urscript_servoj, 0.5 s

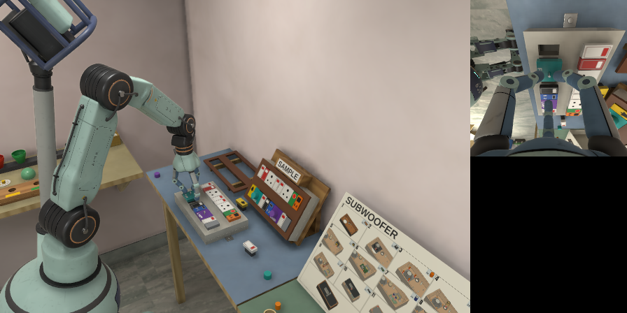R joints -31 12 114 -14 47 65, 350 197 885, 2 -8 -100, 91 -40 5, 47, tips 0 -17 147, 15 9 146, -52 29 147. Torso joints 177. Base. Camera 60 -991 1735, 31 80 -51, 93 -38 -2
servoj([-0.5488, 0.2157, 1.9916, -0.2455, 0.8166, 1.1309])
rq_move(171)
set_thumb([0.000, -0.017, 0.147])
set_index([0.015, 0.009, 0.146])
set_middle([-0.052, 0.029, 0.147])
set_torso([0.177])
set_base([0.000, 0.000, 0.0000])

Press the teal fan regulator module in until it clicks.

servoj([-0.5309, 0.2858, 2.0040, -0.2627, 0.7417, 1.1289])
set_middle([-0.052, 0.029, 0.146])
set_base([0.000, 0.000, -0.0001])
